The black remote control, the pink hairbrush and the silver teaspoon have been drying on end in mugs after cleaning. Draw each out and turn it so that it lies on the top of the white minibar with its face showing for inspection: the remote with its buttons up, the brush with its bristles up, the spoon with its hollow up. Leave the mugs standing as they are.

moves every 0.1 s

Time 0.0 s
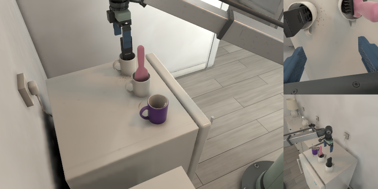C545 R478620446500600500540500408094e501570441

hold
R500500501500504500500
R501501503500509501500
R502502505500514501500
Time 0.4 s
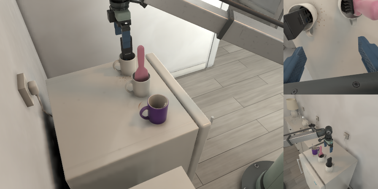C545 R478620447499600500534500406094e502570441

R502502506499517502490
R502502507499519502500
R502502507500520502500
R502502507500520501500
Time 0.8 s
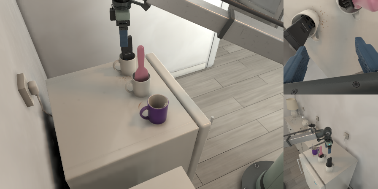C545 R479621449497600500509500400084e504571443

R502502507500520502500
R502502507500520502500
R502502506501519502500
R502502507501519501500
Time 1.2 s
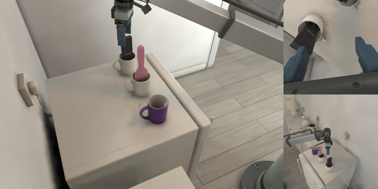C545 R480621452494600502477500403084e506572445

R502502507500519501500
R502502507500519502500
R502502507501519502500
R502502507501520502500
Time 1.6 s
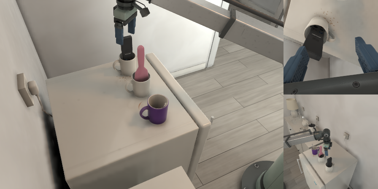C545 R481622455493600504454500411084e508573446

R502503507501520501500
R502502507501519501500
R502502507501519501500
R502502507501519501500
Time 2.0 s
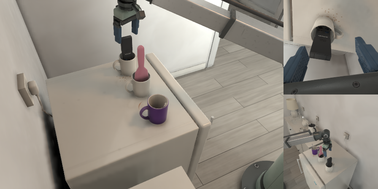C545 R482623458493599507429500430084e509574447

R502502507502520501500
R502502507502519501500
R502502506502518501500
R502502506501515501500
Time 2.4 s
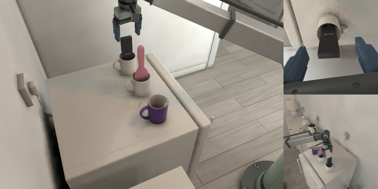C545 R483624461494599512412500452084e509575448

R502501504501512501500
R501501503501508500500
hold
R500500500500501500500
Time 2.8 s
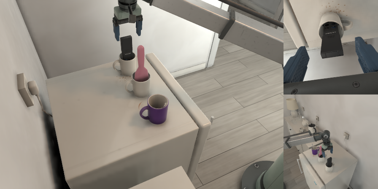C545 R483624462495599513408501460084e509575448

hold
R500500500500500500484
R499504502501500501500
R498510506502500501500
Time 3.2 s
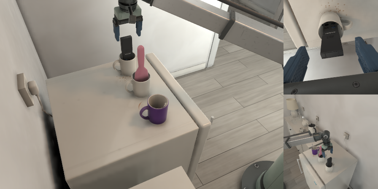C545 R483625462494599514408500460084e509576448

R498515509503500501500
R497518510504500502500
R497517509505499502500
R497515509504499502500
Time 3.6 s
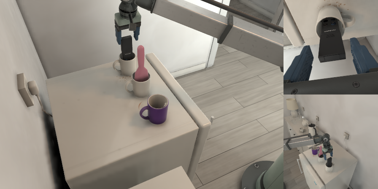C545 R482632466492598520408500460068e509582448

R497512507503500502500
R498509506
R499505502502500500500
R500502501501500500500
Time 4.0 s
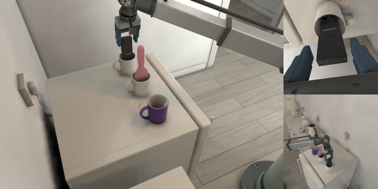C545 R481635468490597522408500460068e510586449

hold
R500500501500500500460
R500501500500500500460
R500501500500500500460
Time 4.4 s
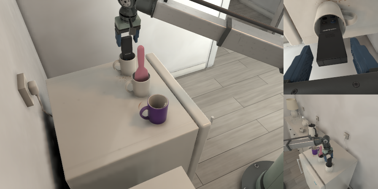C545 R481636468490597522408500460065e510586449

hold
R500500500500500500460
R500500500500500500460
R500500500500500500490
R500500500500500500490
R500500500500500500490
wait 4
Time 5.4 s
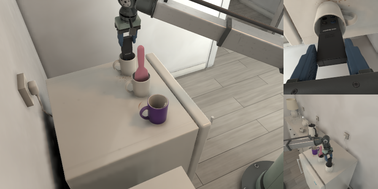C545 R481636468490597522408500460049e510587449

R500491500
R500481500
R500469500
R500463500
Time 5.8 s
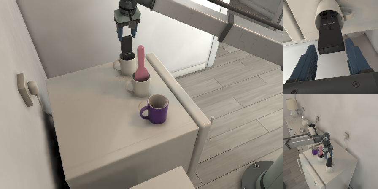C545 R481627468490597522408500460051e509580449

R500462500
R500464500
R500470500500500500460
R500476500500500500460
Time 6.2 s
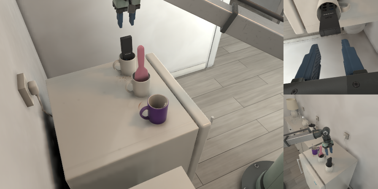C545 R481614468490597522408500460039e509567449

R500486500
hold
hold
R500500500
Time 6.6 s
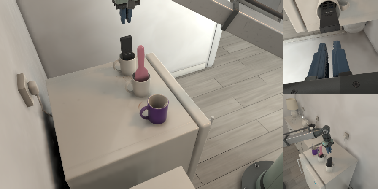C545 R481611468490597522408500460008e509564449

hold
R500500500500500500540
R500500500500500500540
R500500500500500500540
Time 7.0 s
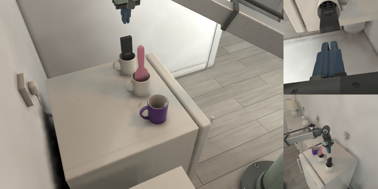C545 R481611468490597522408500460007e509564449

R500500500500500500540
R500500500500500500540
R500500500500500500540
R500500500500500500538
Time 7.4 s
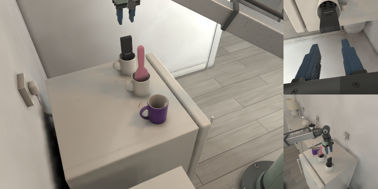C545 R481611468490597522408500460043e509564449

hold
hold
hold
hold
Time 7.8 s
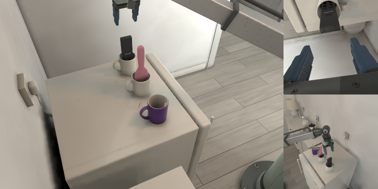C545 R481611468490597522408500460068e509564449

R500506500
R500515500
R500526500
R500533500
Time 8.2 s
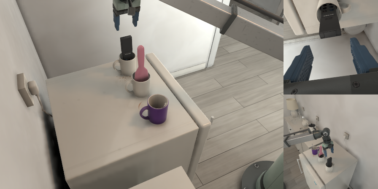C545 R481618468490597522408500460068e509569449

R500535500
R500534500
R500528500
R500523500
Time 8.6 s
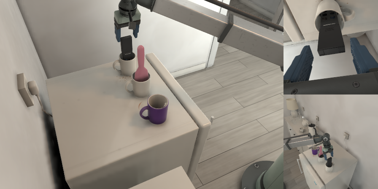C545 R481630468490597522408500460068e509581449

R500519500
R500514500
R500508500
hold
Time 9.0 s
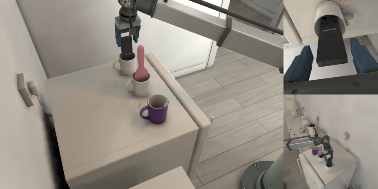C545 R481636468490597522408500460068e510587449

hold
R500500500500500500460
R500500500500500500460
R500500500500500500460
hold
R500500500500500500460
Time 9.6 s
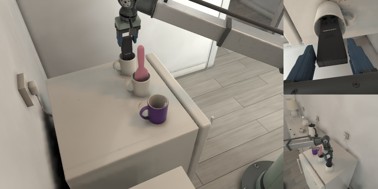C545 R481636468490597522408500460053e510587449

R500500500500500500460
R500500500500500500490
R500500500500500500490
R500500500500500500490
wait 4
R500491500
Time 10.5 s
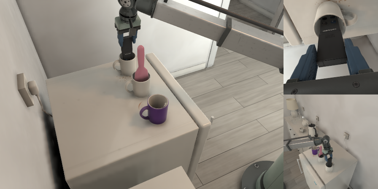C545 R481636468490597522408500460049e510587449

R500481500
R500470500
R500463500
R500461500
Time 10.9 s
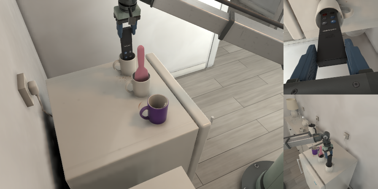C545 R481623468490597522408500460049e509577449

R500463500
R500468500
R500474500
R500485500
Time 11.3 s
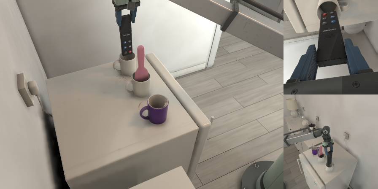C545 R481611468490597522408500460049e509565449

hold
hold
hold
R492499494497501499500
R484498487495502498500
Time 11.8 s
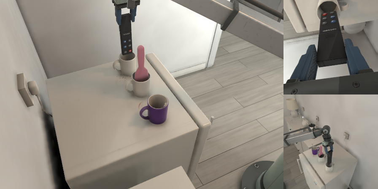C545 R480611468491597521408500460049e508563449

R474498480492504497500
R470499476490505496500
R462501470486506495500
R460503468484507495500
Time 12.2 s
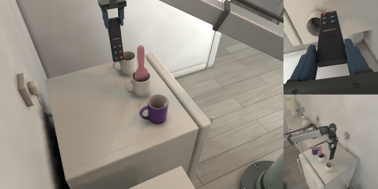C545 R468610458497600507406500467049e492561448

R459506468483508495500
R462509470482508495500
R467513474482507496500
R470518477482507497500
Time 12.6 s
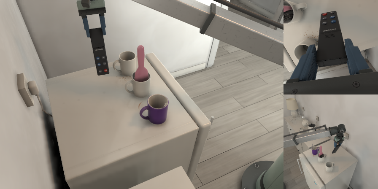C545 R452614445504598482403500477049e473565449

R473522480482508497500
R476526483482508497500
R480532486482508498500
R483536488482508499500
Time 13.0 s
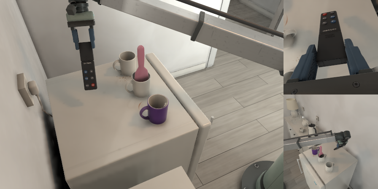C545 R443623438505592461401500487049e463579456

R487542491482508499500
R490545493482507499500
R493546496483507500500
R496544499486506500500
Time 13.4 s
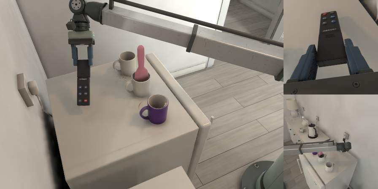C545 R438641434501578438400500498049e461603464

R498542503490504500500
R499540507494502500500
R500537510497501500500
R501536512
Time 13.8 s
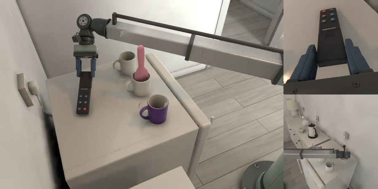C545 R437659436498568427400500503050e462622471

R501533509
R500529507
R500523503502500500500
R500518502
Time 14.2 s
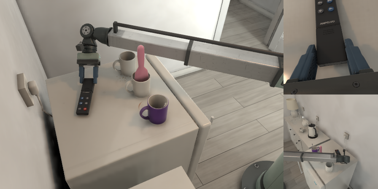C545 R437669439498568427400500503050e462632473

R500515501
R500513501
hold
R500503500
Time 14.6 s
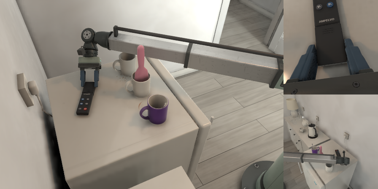C545 R437675440498568427400500503049e462637474

hold
hold
R500501500501500500515
hold
hold
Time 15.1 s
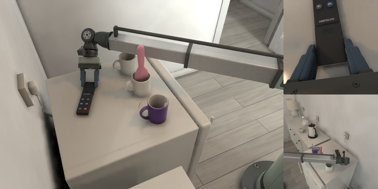C545 R437675440498569427400500503049e462637474

hold
hold
hold
hold
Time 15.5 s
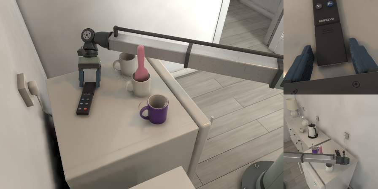C545 R437676440498569428400500503064e462636473

hold
R500489500
R501477500
R503464500502499500500
